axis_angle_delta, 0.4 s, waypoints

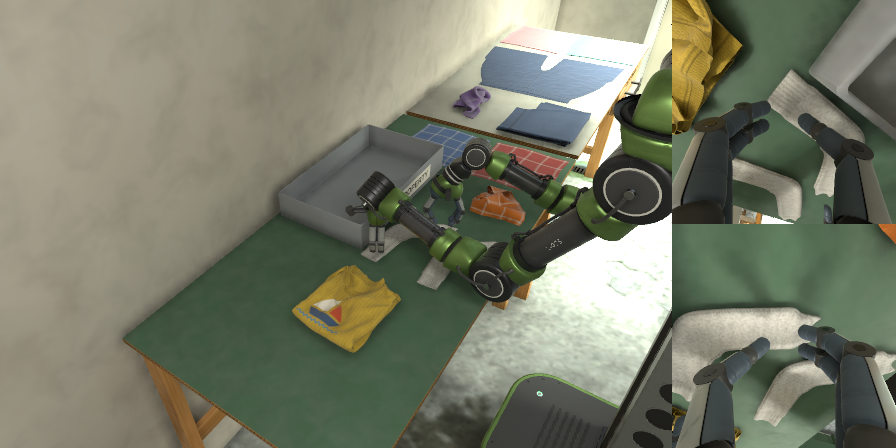R 545 -98 49, 0 0 -100, -83 -56 0, 31, tips 0 -24 145, 12 24 146, -12 23 146. L 646 99 55, 0 0 -100, 50 -86 0, 31, tips 0 24 146, 12 -23 147, -12 -24 147. Base. Camera 55 1034 1004, 48 -61 -62, -81 -59 -4

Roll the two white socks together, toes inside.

right position: 0.0 0.0 -3.2; rotation: -0.08 0.23 -0.97 0.5; gripper: 3.0; thumb: 0.0 0.0 0.0; index: 0.0 0.0 0.0; middle: 0.0 0.0 0.0
left position: 0.2 -0.2 -3.7; rotation: -0.12 -0.98 0.17 0.2; gripper: 3.0; thumb: 0.0 0.0 0.0; index: 0.0 -0.1 0.0; middle: 0.0 0.0 0.0
base: 0.0 0.0 0.0
